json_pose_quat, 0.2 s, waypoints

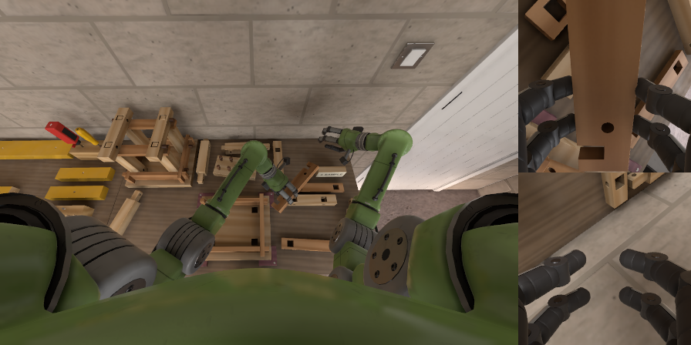R 557 -270 207, 56 47 -68, 12 77 63, 27, tips 19 -22 145, 18 20 145, -18 20 145, -18 -21 145. L 354 -111 123, -22 -50 -84, -67 -55 51, 43, tips 18 29 146, 18 -30 146, -18 -30 146, -18 30 146. Base. Head 0 63. Camera 95 -1 824, 45 0 -89, 0 -100 0
{"right": {"position": [0.557, -0.270, 0.207], "rotation": [0.260, 0.151, 0.904, 0.303], "gripper": 0.027, "thumb": [0.019, -0.022, 0.145], "index": [0.018, 0.020, 0.145], "middle": [-0.018, 0.020, 0.145], "ring": [-0.018, -0.021, 0.145]}, "left": {"position": [0.354, -0.111, 0.123], "rotation": [0.286, 0.880, -0.380, -0.004], "gripper": 0.043, "thumb": [0.018, 0.029, 0.146], "index": [0.018, -0.030, 0.146], "middle": [-0.018, -0.030, 0.146], "ring": [-0.018, 0.030, 0.146]}, "base": [0.000, 0.000, 0.000], "head": [0.000, 1.100]}

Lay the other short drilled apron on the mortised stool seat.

{"right": {"position": [0.539, -0.216, 0.213], "rotation": [0.170, 0.099, 0.935, 0.294], "gripper": 0.003, "thumb": [0.019, -0.016, 0.144], "index": [0.018, 0.012, 0.142], "middle": [-0.018, 0.012, 0.142], "ring": [-0.018, -0.013, 0.142]}, "left": {"position": [0.374, -0.101, 0.137], "rotation": [0.354, 0.893, -0.276, 0.000], "gripper": 0.028, "thumb": [0.018, 0.002, 0.135], "index": [0.018, 0.009, 0.129], "middle": [-0.018, 0.009, 0.129], "ring": [-0.018, -0.008, 0.130]}}
